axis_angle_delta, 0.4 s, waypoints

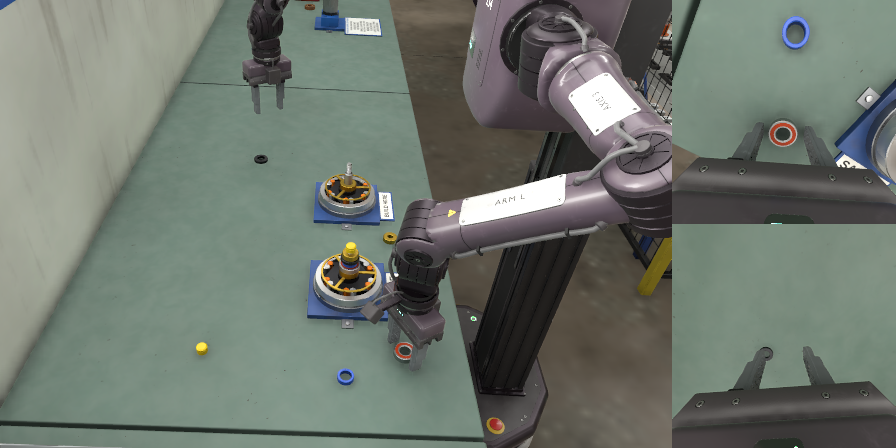R 567 -262 120, -1 0 -100, -85 -53 0, 52. L 247 398 13, 0 0 -100, 51 -86 0, 55. Base. Camera 377 1003 762, 0 -78 -62, -100 -4 5

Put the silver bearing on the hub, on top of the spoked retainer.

right position: -0.1 0.0 0.1; rotation: 0.93 -0.27 -0.24 0.1
left position: -0.1 0.0 0.0; rotation: 0.31 -0.27 0.91 0.6; gripper: 1.5
base: 0.0 0.0 0.0
